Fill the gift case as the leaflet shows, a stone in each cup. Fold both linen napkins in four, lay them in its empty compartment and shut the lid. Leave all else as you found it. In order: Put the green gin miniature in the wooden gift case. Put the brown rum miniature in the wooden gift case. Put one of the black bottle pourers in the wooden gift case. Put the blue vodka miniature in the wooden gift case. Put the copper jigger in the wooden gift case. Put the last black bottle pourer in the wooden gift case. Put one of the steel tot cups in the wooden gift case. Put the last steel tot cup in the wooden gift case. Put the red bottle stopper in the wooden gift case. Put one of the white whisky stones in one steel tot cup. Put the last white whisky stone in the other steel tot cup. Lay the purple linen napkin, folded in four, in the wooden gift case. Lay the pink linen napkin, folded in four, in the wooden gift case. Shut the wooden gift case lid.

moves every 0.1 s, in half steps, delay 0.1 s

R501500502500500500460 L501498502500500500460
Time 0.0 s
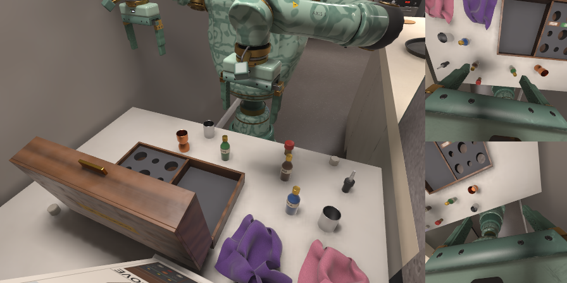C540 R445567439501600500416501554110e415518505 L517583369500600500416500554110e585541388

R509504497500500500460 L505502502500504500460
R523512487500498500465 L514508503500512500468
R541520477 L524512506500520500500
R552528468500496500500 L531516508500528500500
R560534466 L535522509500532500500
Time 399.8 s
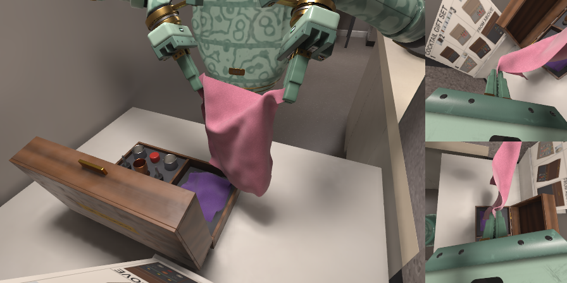C540 R488563366543581460474469409002e418518443 L528555337469571436488564576002e609543391

hold
hold
hold
Le484530502
Le468556505
Le458566509
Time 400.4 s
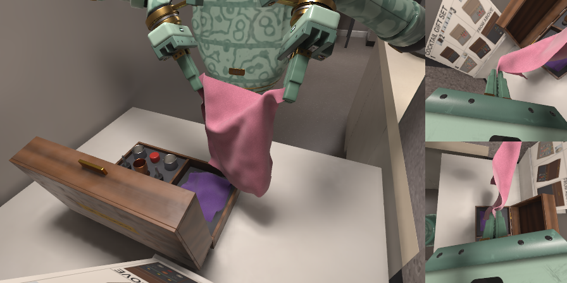C540 R488563366543581460474469409002e418518443 L528555337469571437489563576002e607545392

Le453564511
L500500500e447564513
Le440560517
Le433558520
Le432552523
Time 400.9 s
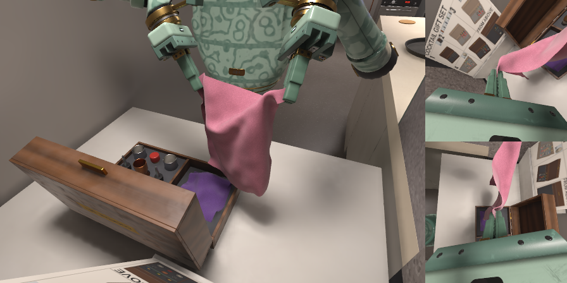C540 R488563366543581460474469409002e418518443 L528555337469571437489563577002e595563395

Le450534516
L500500500
hold
hold
hold
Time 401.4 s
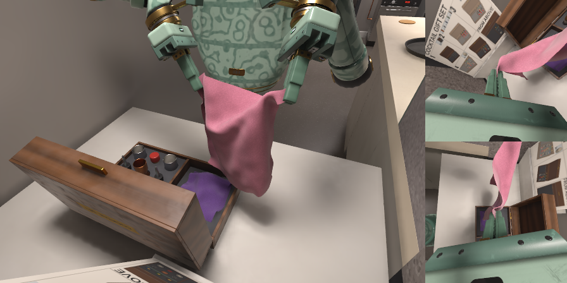C540 R488563366543581460474469409002e418518443 L528556336469571436488564576002e585570398

hold
R509500501 L514502503
R518500502502502499500 L529506504500502500500
R529502502503504501500 L545512507
R535502502503504501500 L554514508500504500500
R537504502504506501500 L556514507
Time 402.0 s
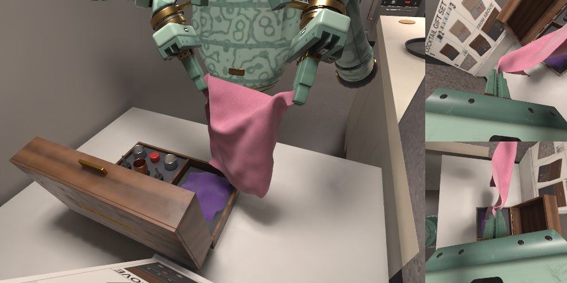C540 R491563366543581460472470409002e420518441 L533557337469571436489564576002e590571400

R537504502504506501500 L556516507500504500500e545514524
R537502504503506501500 L556516507500504500500e544516527
R537502504503506501500 L558516507500504500500e546512526
R537504504504506501500 L558516507502504499500e546510526
R535502502504506499500 L558516507502504499500e544510529
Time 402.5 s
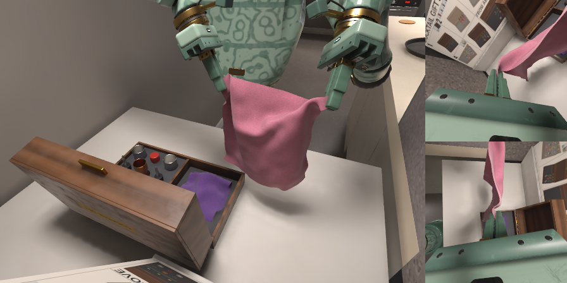C540 R502564366540583461467473409002e427517436 L549561339466570438492564576002e603576407

R530502502502506499500 L550514508500504500500
R527502503502504499500 L541512507500504500500
R520502501 L531508504
R513500502501502502500 L522506503
R506500500 L511502502
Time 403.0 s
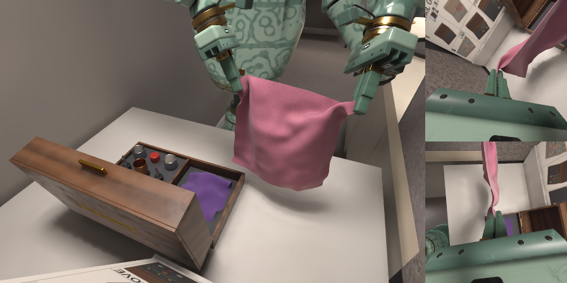C540 R510565366539584462463476410002e433516433 L561565340464571439494564577002e613577413

hold
hold
R499498503
hold
hold
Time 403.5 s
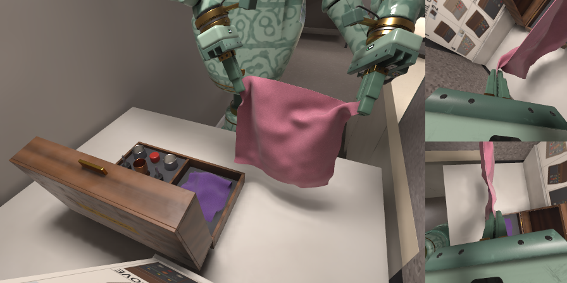C540 R511565366538584462463476410002e434516432 L563565341464571439494563577002e614578414

hold
hold
hold
hold
hold
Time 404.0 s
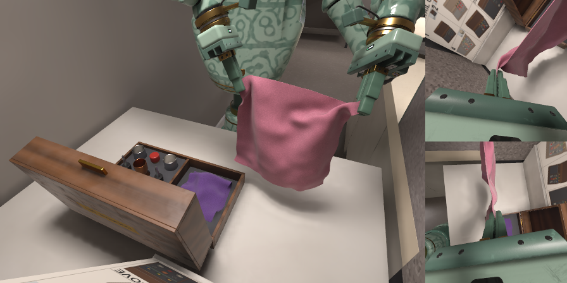C540 R511565366538584462463476410002e434516432 L563565341464571439494563577002e614578414

hold
hold
hold
hold
hold
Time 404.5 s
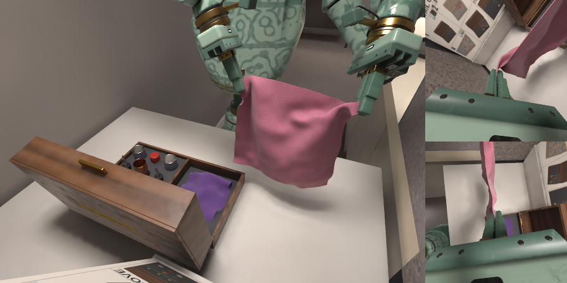C540 R511565366538584462463476410002e434516432 L563565341464571439494563577002e614578414

hold
hold
hold
hold
hold
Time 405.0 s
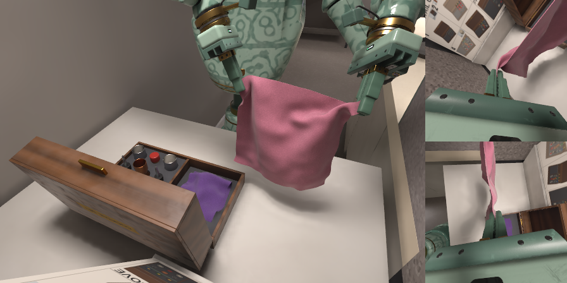C540 R511565366538584462463476410002e434516432 L563565341464571439494563577002e614578414

hold
Le489508500
Le468520501
Le451526501
Le444524499
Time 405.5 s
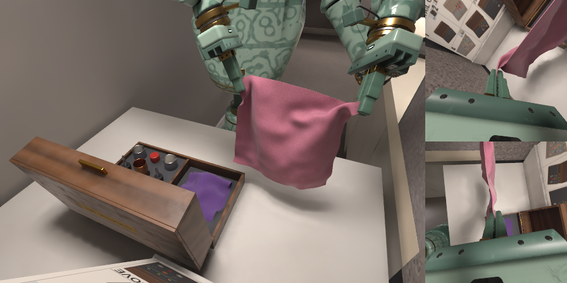C540 R511565366538584462463476410002e434516432 L563565341463571439495563577002e611579414

Le460516500
hold
hold
hold
hold
hold
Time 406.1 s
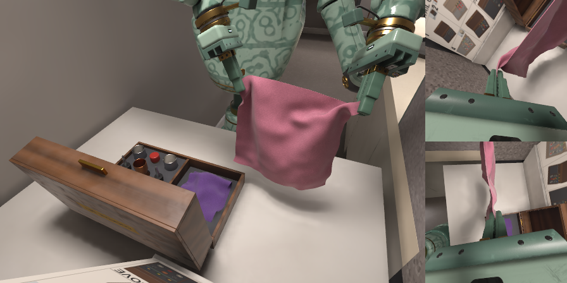C540 R511565366538584462463476410002e434516432 L563565341464571439494563577002e603583414

Re501512497
Re501534496
R503500501e501548496
R502498499499500498500e501550497
Re502546499
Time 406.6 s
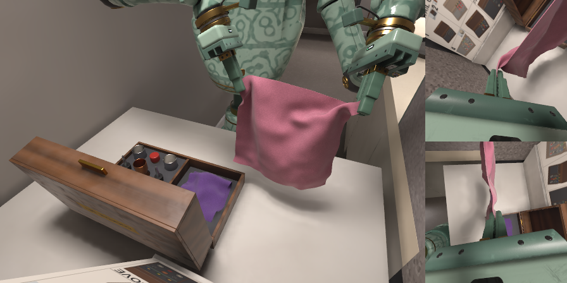C540 R511565366538584462463476410002e434522432 L563565341464571439494563577002e603583414

hold
R501500502 L501500502
hold
hold
R508502505498498501500 L510502505
R519504512498496501500 L522504509
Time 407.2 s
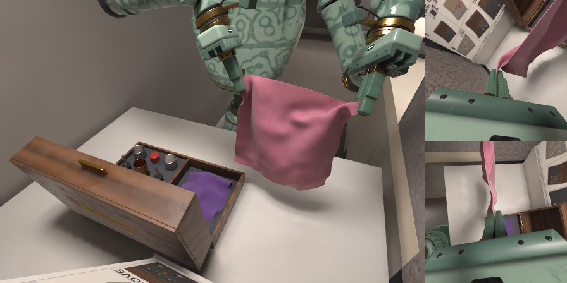C540 R511565366538584462463476410002e434528432 L563565341464571439494563577002e603583414

R531508516496492499500 L533506514
R538510518494490500500 L540508515
R541510519494490500500 L542510517500502500500e520512527
R541510519494490500500 L544510516
R539512520493490498500 L543512519
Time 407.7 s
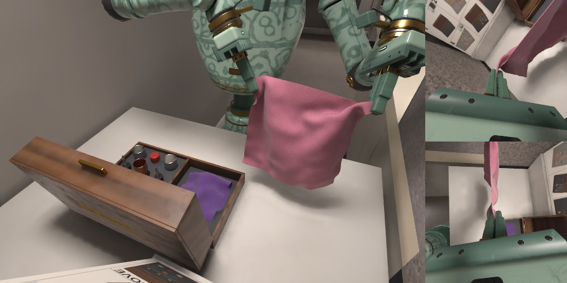C540 R519567370541583461469472409002e437530430 L572567344463570439495564577002e608585419

R536512523496492499500 L540512522
R532512529 L537512525
R529512532498498501500 L532514529e514514533
R524512532 L527514528e507514531
R520510527 L521510524
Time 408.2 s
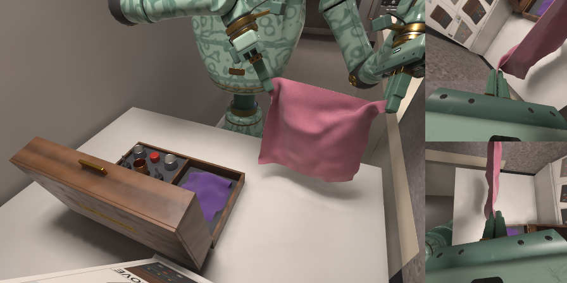C540 R529571376543581460474469409002e441532429 L582571350463570439495564577002e614588428

R514508521 L517508517
R509506514 L513506512
R505502507 L507504508
R501500504
L500498500
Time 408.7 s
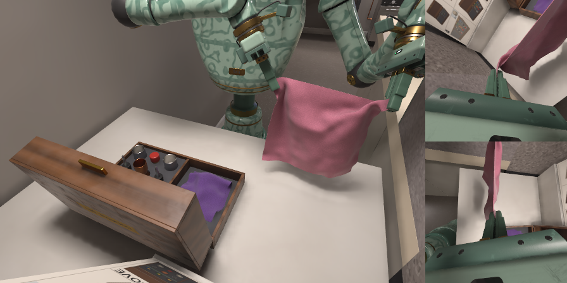C540 R533573381543581460474469409002e442533429 L586573354463571439495564577002e616589433

hold
hold
hold
R494500502
R489500504499500498500
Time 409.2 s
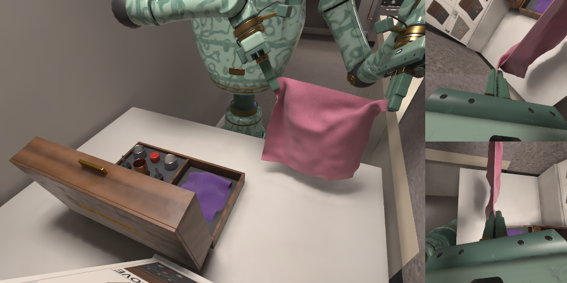C540 R533573381543581460474469409002e442533429 L586573354463571440495563577002e616589433

R488498507
R488498507
R489498506
R489500506
R502500499
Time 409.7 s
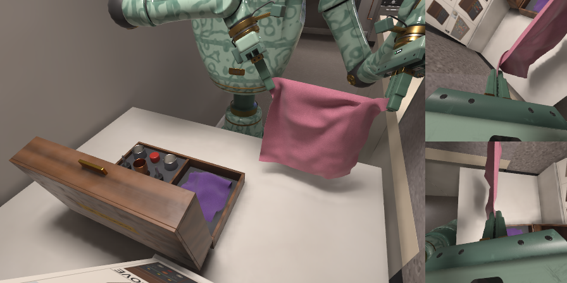C540 R530573382544580460474469409002e439534430 L586573354463571440495563577002e616589433

hold
R503498501
hold
hold
hold
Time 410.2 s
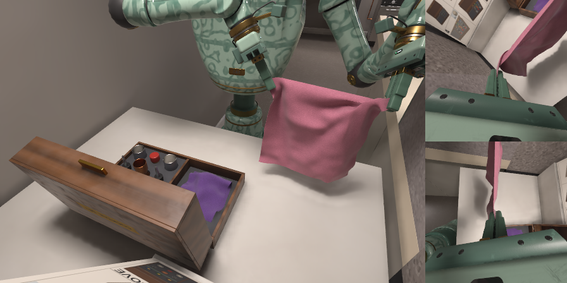C540 R531573382544581460474469409002e440534430 L586573354463571440495563577002e616589433

hold
hold
hold
hold
hold
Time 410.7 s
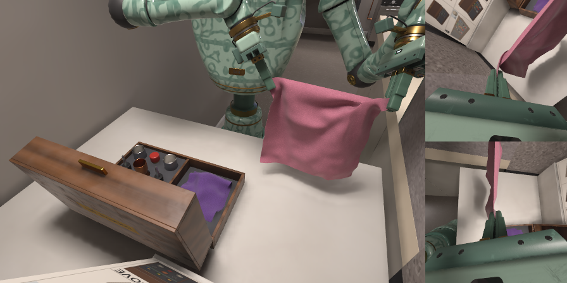C540 R531573382544581460474469409002e440534430 L586573354463571440495563577002e616589433

hold
hold
hold
hold
hold
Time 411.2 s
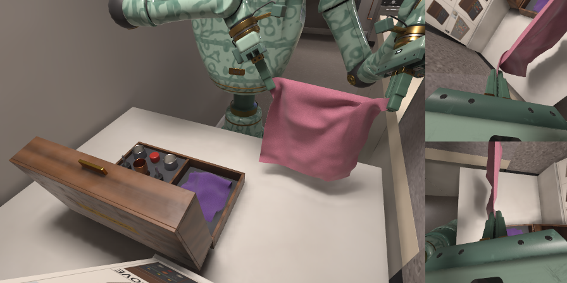C540 R531573382544581460474469409002e440534430 L586573354463571440495563577002e616589433

hold
hold
hold
R503506501 L501506504
R504514501498500501500 L501516504
R506522498 L501524502
